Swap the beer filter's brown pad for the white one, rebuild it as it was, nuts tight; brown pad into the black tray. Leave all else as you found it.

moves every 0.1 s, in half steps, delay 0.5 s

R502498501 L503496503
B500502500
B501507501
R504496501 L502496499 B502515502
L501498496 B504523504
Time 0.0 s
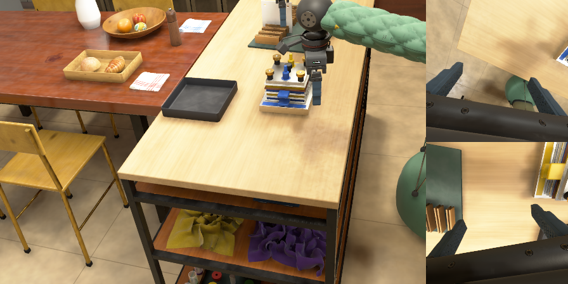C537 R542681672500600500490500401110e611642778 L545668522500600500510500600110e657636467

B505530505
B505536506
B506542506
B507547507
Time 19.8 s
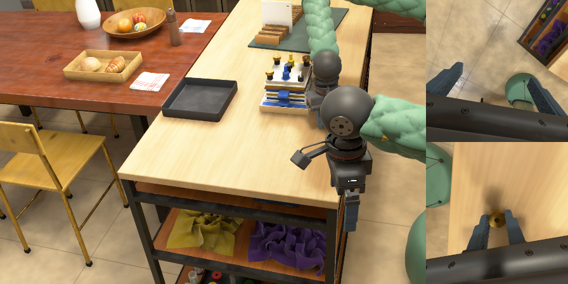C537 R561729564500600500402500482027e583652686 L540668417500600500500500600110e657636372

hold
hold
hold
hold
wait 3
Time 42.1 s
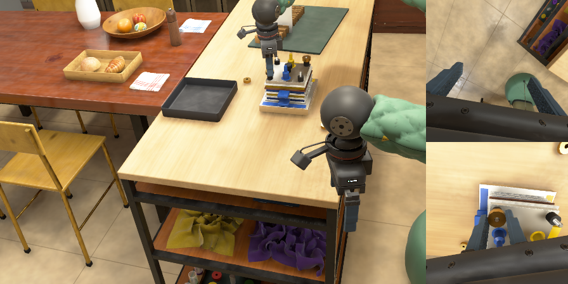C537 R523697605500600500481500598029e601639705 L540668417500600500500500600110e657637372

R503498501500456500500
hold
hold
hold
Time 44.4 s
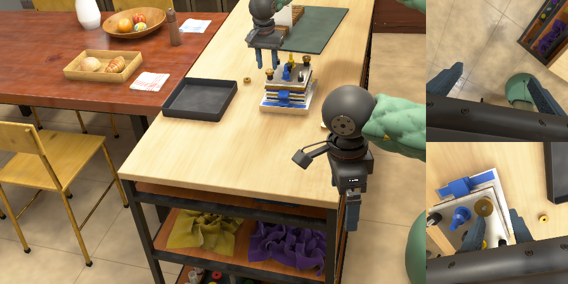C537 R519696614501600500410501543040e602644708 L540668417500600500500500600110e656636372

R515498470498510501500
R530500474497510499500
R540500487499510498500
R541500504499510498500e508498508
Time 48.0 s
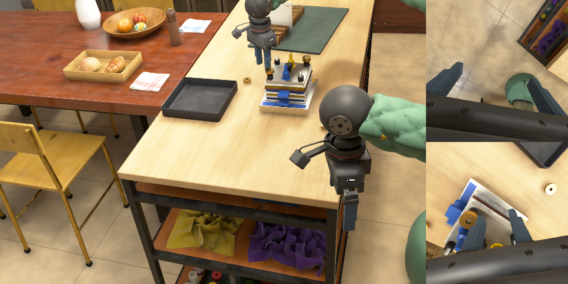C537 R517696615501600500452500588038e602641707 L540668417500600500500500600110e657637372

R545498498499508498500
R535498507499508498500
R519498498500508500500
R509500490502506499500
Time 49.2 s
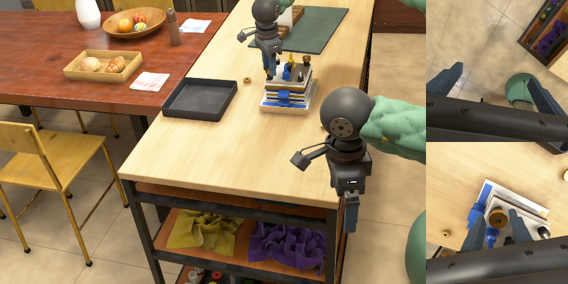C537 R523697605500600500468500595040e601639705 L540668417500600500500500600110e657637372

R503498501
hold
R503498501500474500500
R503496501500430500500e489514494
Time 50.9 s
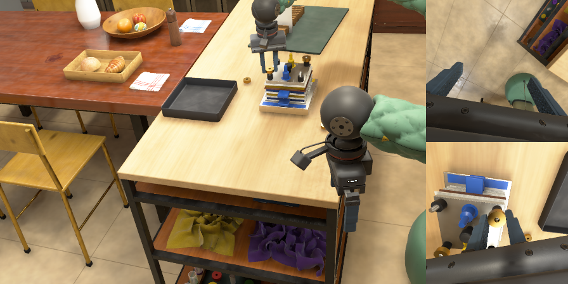C537 R523696605500600500400500498029e600644706 L540668417500600500500500600110e657637372

R497464549500528500500
R490486585500540500500
R488514605500548500500e534516540
R489538607500548500500e534522540
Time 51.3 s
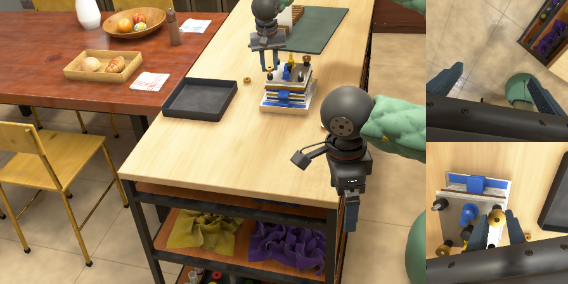C537 R523692606500600500400500500029e600643706 L540668417500600500500500600110e657637372

R488552601500548500500e531528537
R490560598500550500500e530534535
R488564594501550502500e526534530
R489566592501550502500e525536528
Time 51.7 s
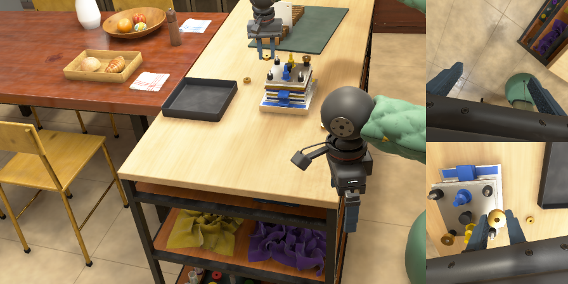C537 R521690620500600500404500527029e607644713 L540668417500600500500500600110e657636372

R492570588500548500500e521534524
R493578586500550500500
R493582575500550500500
R495582559500544500500
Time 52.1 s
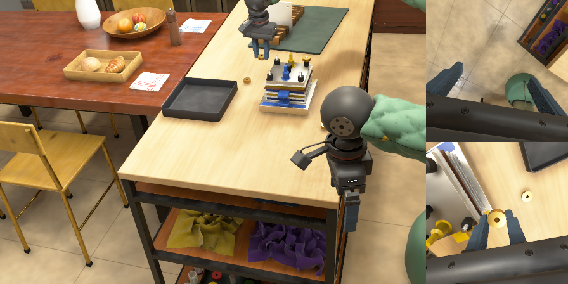C537 R518702641500600500420500560029e616650722 L540668417500600500500500600110e657637372

R498560536500528500500
R499536513501512502500
R501514502
R502506499
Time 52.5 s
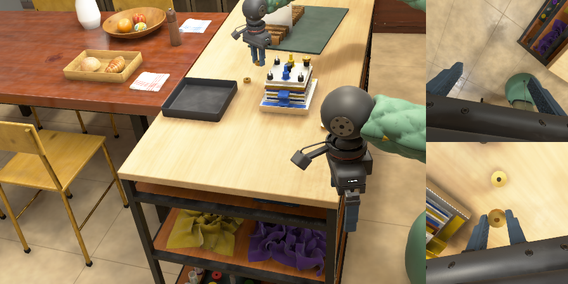C537 R516719658500600499447501585029e622657728 L540668417500600500500500600110e657637372

R502500499500500500500
hold
hold
R503500501500500500513
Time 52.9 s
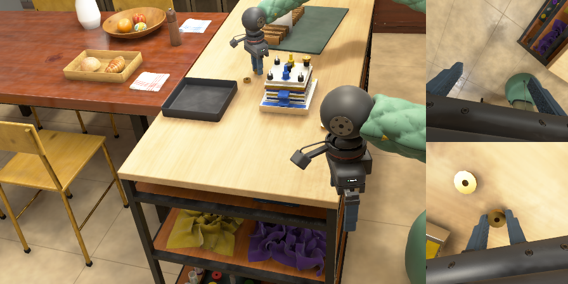C537 R515729663500600500458500591029e623661729 L540668417500600500500500600110e657637372

hold
hold
hold
R501494502
R501488502
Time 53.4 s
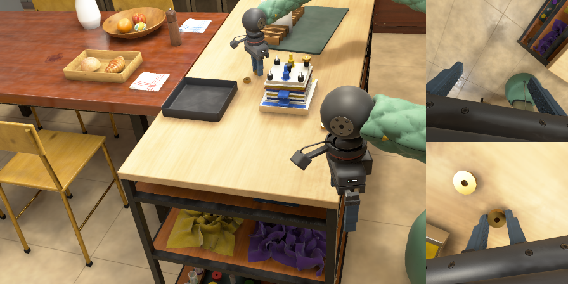C537 R515729663500600500458500591030e623661729 L540668417500600500500500600110e657637372

R502478499500502500500
R506466498500504500500e490486491
R513450490500510500500e495480493
R525434476500518500500e498476494
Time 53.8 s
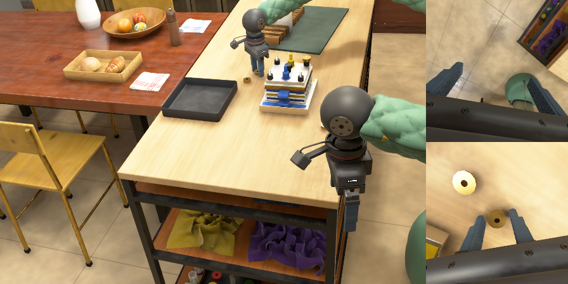C537 R515729663500600500458500591042e623661729 L540668417500600500500500600110e657637372

R539424464500524500500e500474496
R549416453500530500500e503472497
R559416444499532498500e502470495
R562422441499532498500e499470492
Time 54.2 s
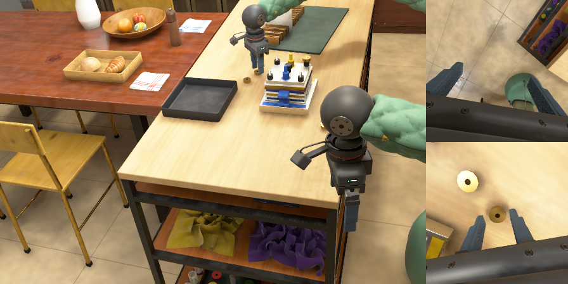C537 R516724663500600500460500592042e623660729 L540668417500600500500500600110e657637372

R564424436500532500500e499468492
R564428436500532500500
R568432434499532498500
R569438432499532498500
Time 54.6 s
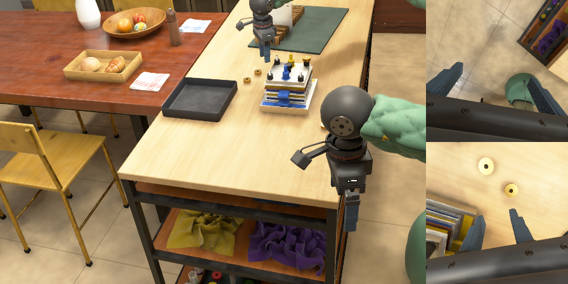C537 R526706653500600500481500598042e626652730 L540668417500600500500500600110e657637372

R569448432499532498500
R568460434498528501500e491468484
R557482445498524501500
R542506460499520498500
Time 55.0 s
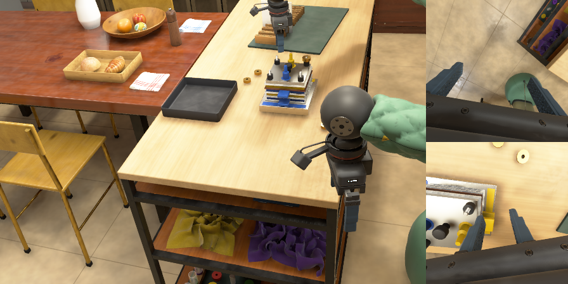C537 R539691639500600500505500600042e628645729 L540668417500600500500500600110e657637372

R527520476499514498500
R513522490499508498500
R506514498500504500500
hold
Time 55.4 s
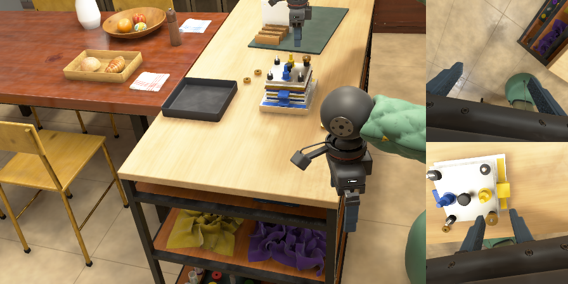C537 R552683625499600500526500597042e627639727 L540668417500600500500500600110e657637372

hold
hold
hold
R502508504
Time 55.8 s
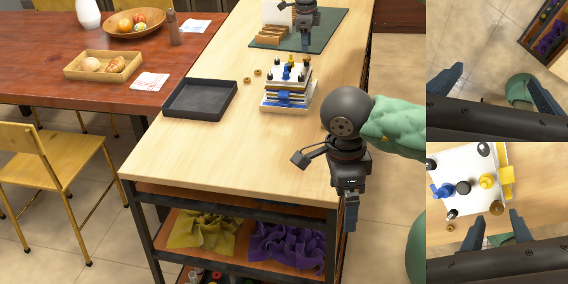C537 R556688621500600500533500594042e626640726 L540668417500600500500500600110e656636372

R502520504
R503532501
R503538501
R503532501
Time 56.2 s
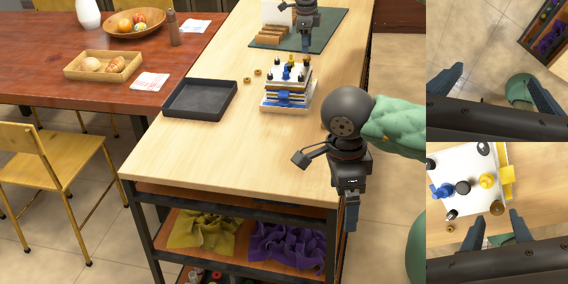C537 R556688621500600500533500594042e626640726 L540668417500600500500500600110e657637372

R503520501
R503508501
hold
hold
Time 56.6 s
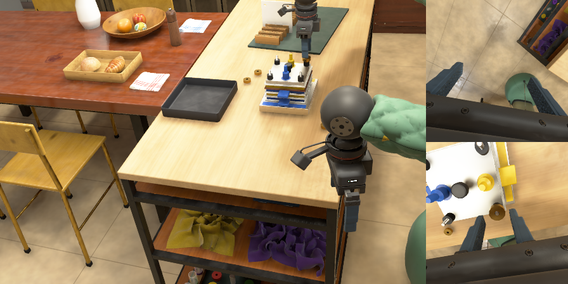C537 R556694621500600500533500594042e625642727 L540668417500600500500500600110e657637372

R502498504
Re497494497
hold
R503496501500500500460
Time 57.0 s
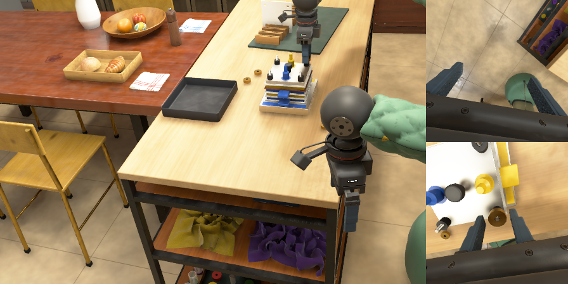C537 R556697621500600500533500594042e625644727 L540668417500600500500500600110e657637372

R503498501500500500460
R501498502498500501460
R501498502498500501470
hold
hold
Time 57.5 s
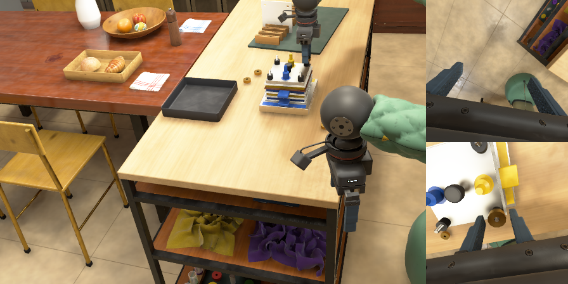C537 R556697621500600500533500594042e625643727 L540668417500600500500500600110e657636372

R501498502500476500500
R501498502500432500500
R501498502500398500500e488516498
R501498502500386500500
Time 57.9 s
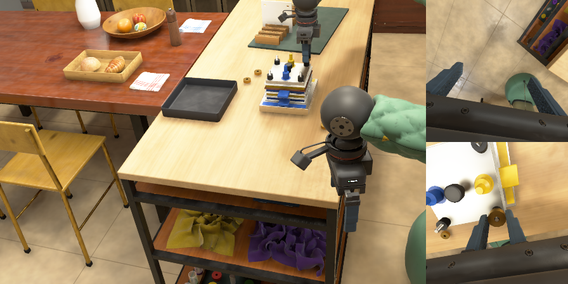C537 R556697621500600500533500594029e625643727 L540668417500600500500500600110e657636372

R501498502498386501500e490514496
R501498502498382501500
R503498501498386501500
R503498501498386501500e490516498
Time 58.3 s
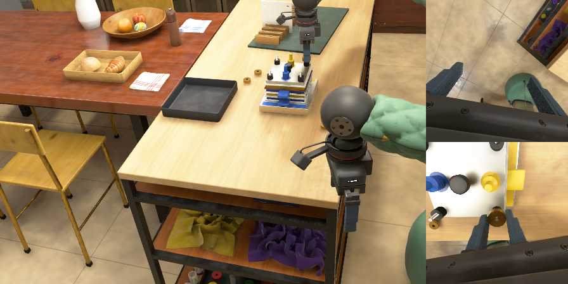C537 R556697621500600500502500600029e625644727 L540668417500600500500500600110e657636372

R502498499498408501500
R502498499500454500500
hold
hold
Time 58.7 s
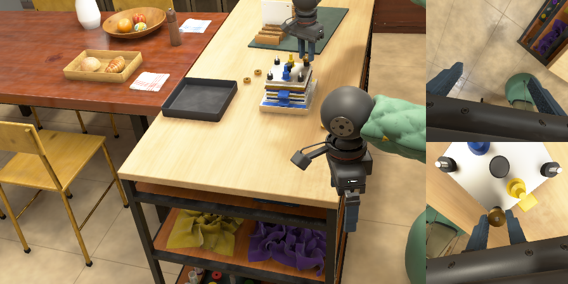C537 R556697621500600500421500561029e624648728 L540668417500600500500500600110e657637372

R503498501498500501511
hold
hold
hold
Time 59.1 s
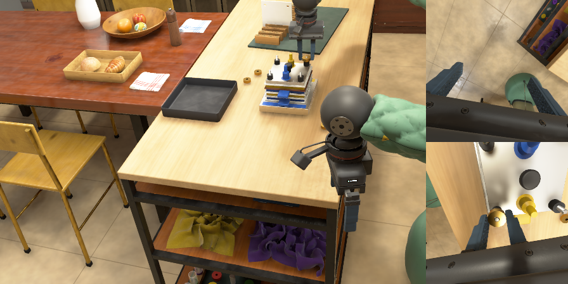C537 R556697621500600500403500524029e624649728 L540668417500600500500500600110e657636372

hold
hold
R503498501
R508494499500504500500
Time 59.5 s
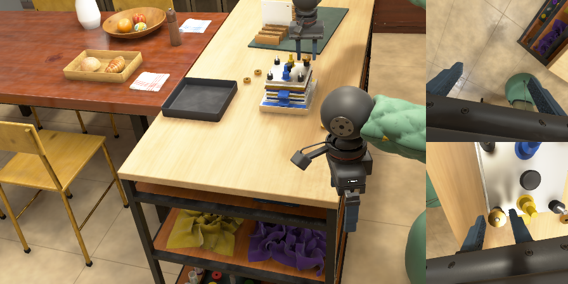C537 R556697621500600500403500523040e624649728 L540668417500600500500500600110e657636372

R513492495500508500500
R510494483500510500500
R505496472500510500500
R515498468500508500500
R527498471499508498500
R540498483499510498500e495492493
R543498499499512498500
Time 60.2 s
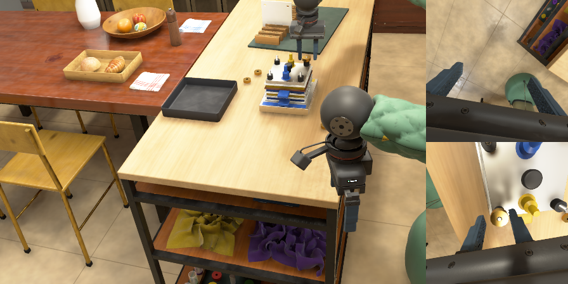C537 R557697620500600500404500527041e623649727 L540668417500600500500500600110e657636372

R534496518499510498500
R525498533501512497500
R515498539502512499500
R508498538502512499500
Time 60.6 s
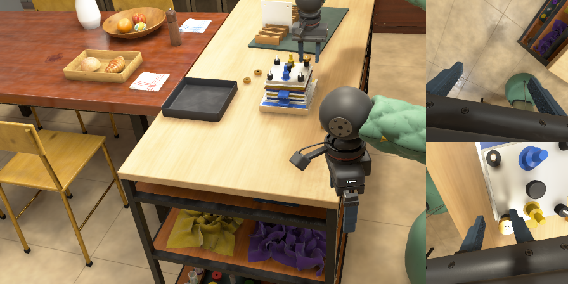C537 R558696614499600500405499532041e620647725 L540668417500600500500500600110e657637372

R493498534501510502500
R478498531501510502500
R467500520501510502500
R463500505500510500500
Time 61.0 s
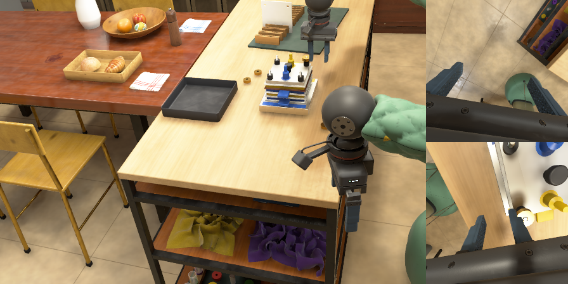C537 R566696617500600499408501540039e627648729 L540668417500600500500500600110e656636372

R463500485501510502500
R470500471501508502500e462486473
R480498463498508501500e461486471
R489496463498508501500e464488472
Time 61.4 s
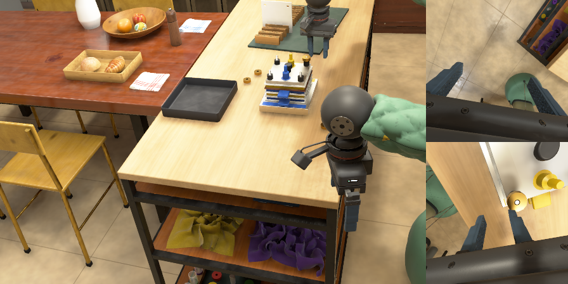C537 R564696623500600500411501546039e629650731 L540668417500600500500500600110e656636372

R502496464498508501500
R520496465500508500500
R535496474499510498500
R542498491499510498500
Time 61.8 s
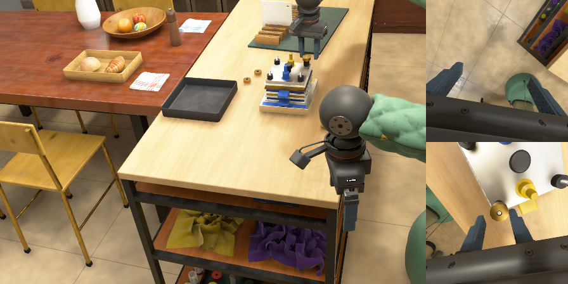C537 R557697620500600500415500553040e623647727 L540668417500600500500500600110e656637372

R536498508499510498500
R532498523499512498500
R523498534500512500500
R516500537500512500500
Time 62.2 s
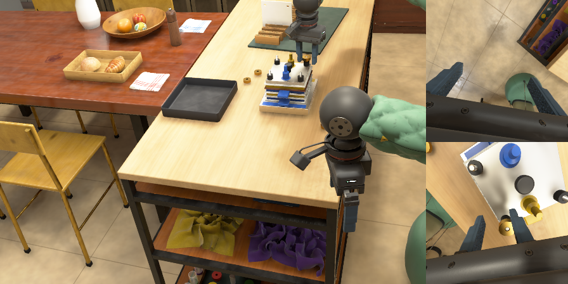C537 R557696613499600500418499558040e619645723 L540668417500600500500500600110e657637372

R502500536502510499500
R487500536502510499500
R473500529503510501500e500498500
R464500518501510502500
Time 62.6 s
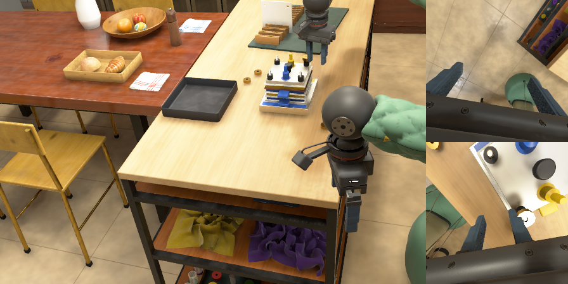C537 R564696614500600499423500563040e624646727 L540668417500600500500500600110e657636372

R460498498499510503500
R461498480499508503500
R470498469501508502500
R480496469500508500500
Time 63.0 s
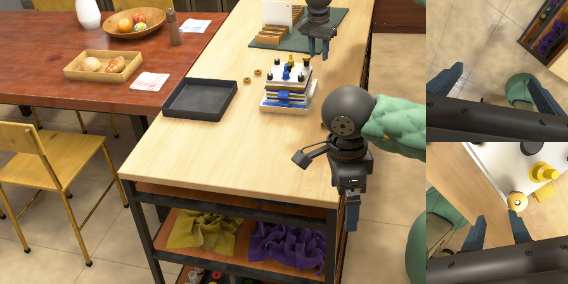C537 R565696621501600500427501569039e628648730 L540668417500600500500500600110e656636373

R495496467498508501500
R508496464498508501500
R525496467498510501500
R536496478499510498500e490494491
